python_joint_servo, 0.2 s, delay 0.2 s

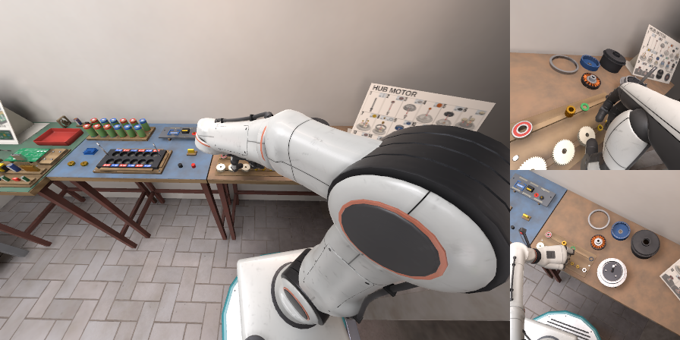R joints -31 -4 123 -65 76 98, 512 103 883, 15 6 -99, 42 -91 1, 22, tips 24 36 155, 24 97 156, 8 62 105, -14 57 94, -30 56 84. Torso joints 352. Base. Head -9 49. Camera 18 146 1415, 65 -10 -75, -15 -99 0
arm.servo_j([-0.533, -0.073, 2.140, -1.127, 1.327, 1.705])
arm.gripper.move(0.022)
arm.move_thumb(0.024, 0.036, 0.155)
arm.move_index(0.024, 0.097, 0.156)
arm.move_middle(0.008, 0.062, 0.105)
arm.move_ring(-0.014, 0.057, 0.094)
arm.move_little(-0.030, 0.056, 0.084)
torso.move(0.352)
base.move(0.000, 0.000, 0.000)
head.move(-0.151, 0.851)

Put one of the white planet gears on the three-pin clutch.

arm.servo_j([-0.534, -0.052, 2.139, -1.118, 1.294, 1.732])
